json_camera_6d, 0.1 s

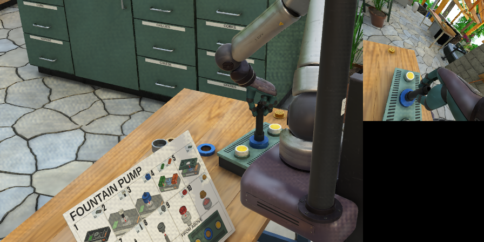R 240 -29 1713, 4 86 51, 94 -20 28, 14, tips 16 31 124, 23 59 126, 7 60 125, -10 43 56, -22 42 51. Base. Camera 1017, -4 -86 -50
{"arm": {"position": [0.240, -0.029, 1.713], "rotation": [-0.340, -0.465, 0.817, 0.940, -0.202, 0.276], "gripper": 0.014, "thumb": [0.016, 0.031, 0.124], "index": [0.023, 0.059, 0.126], "middle": [0.007, 0.060, 0.125], "ring": [-0.010, 0.043, 0.056], "little": [-0.022, 0.042, 0.051]}, "base": [0.000, 0.000, 0.000]}

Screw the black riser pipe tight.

{"arm": {"position": [0.239, -0.027, 1.714], "rotation": [0.244, -0.496, 0.834, 0.969, 0.081, -0.235], "gripper": 0.000, "thumb": [0.023, 0.064, 0.110], "index": [0.021, 0.044, 0.120], "middle": [0.006, 0.046, 0.118], "ring": [-0.011, 0.043, 0.056], "little": [-0.021, 0.041, 0.051]}, "base": [0.000, 0.000, 0.000]}
